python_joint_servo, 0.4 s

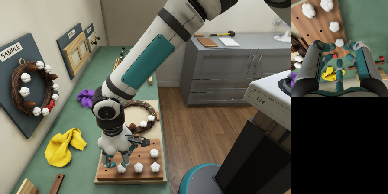R joints 15 49 90 0 42 -12, 629 -156 146, 0 0 -100, 100 -6 0, 42, tips 0 -29 147, 27 -9 147, 17 23 147, -17 23 147, -27 -9 146. Torso joints 864. Base. Camera 657 154 649, -31 -72 -62, -92 40 -1
arm.servo_j([0.267, 0.849, 1.567, -0.003, 0.726, -0.207])
arm.gripper.move(0.042)
arm.move_thumb(0.000, -0.029, 0.147)
arm.move_index(0.027, -0.009, 0.147)
arm.move_middle(0.017, 0.023, 0.147)
arm.move_ring(-0.017, 0.023, 0.147)
arm.move_little(-0.027, -0.009, 0.146)
torso.move(0.864)
base.move(0.000, 0.000, 0.000)

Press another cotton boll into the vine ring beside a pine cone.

arm.servo_j([0.269, 0.872, 1.564, 0.002, 0.699, -0.205])
arm.move_index(0.028, -0.009, 0.147)
arm.move_ring(-0.016, 0.023, 0.146)
